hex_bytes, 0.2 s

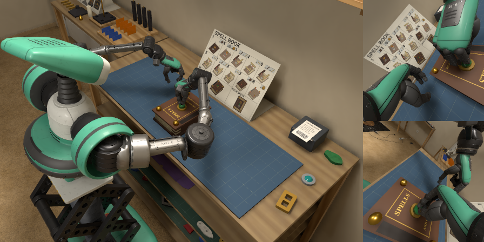R 1 965 1126, 0 100 0, -64 0 77, 0, tips 15 40 125, 24 51 126, 6 50 126, -10 40 66, -21 39 60. L -39 946 1259, 0 100 1, -98 0 -19, 30, tips 15 -24 124, 24 -69 125, 6 -69 126, -10 -40 66, -22 -39 60. Base. Camera 1081, 0 70 72, 100 0 0

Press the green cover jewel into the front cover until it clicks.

8087FA840800800800FFF8018137F67F47DF7F58007E77F1800800800800800800800800800800800800B03800800800800800800800800800800800800800800800800800800
